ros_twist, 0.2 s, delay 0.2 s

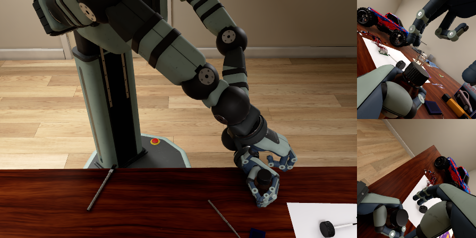R 644 -94 118, 1 1 -100, 71 70 1, 73, tips 15 -10 101, 20 75 106, 5 76 105, -8 34 55. L 665 -127 42, 44 -89 -10, -90 -44 -1, 0, tips 13 -35 98, 17 -39 102, 4 -35 99, -10 -38 100. Camera 844 -569 659, -54 54 -65, 71 70 -1

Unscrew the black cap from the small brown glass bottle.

right_twist: {linear: {x: 0.001, y: -0.001, z: -0.001}, angular: {x: 0.00, y: 0.00, z: 0.00}}
right_gripper: {position: 0.060}
right_thumb: {thumb_x: -0.008, thumb_y: 0.004, thumb_z: -0.002}
right_index: {index_x: 0.000, index_y: 0.000, index_z: 0.000}
right_middle: {middle_x: 0.000, middle_y: 0.000, middle_z: 0.000}
right_ring: {ring_x: 0.000, ring_y: 0.000, ring_z: 0.000}
left_twist: {linear: {x: 0.000, y: -0.002, z: -0.001}, angular: {x: 0.00, y: 0.00, z: 0.00}}
left_gripper: {position: 0.000}
left_thumb: {thumb_x: 0.000, thumb_y: 0.000, thumb_z: 0.000}
left_index: {index_x: 0.000, index_y: 0.000, index_z: 0.000}
left_middle: {middle_x: 0.000, middle_y: 0.000, middle_z: 0.000}
left_ring: {ring_x: -0.003, ring_y: -0.010, ring_z: 0.005}
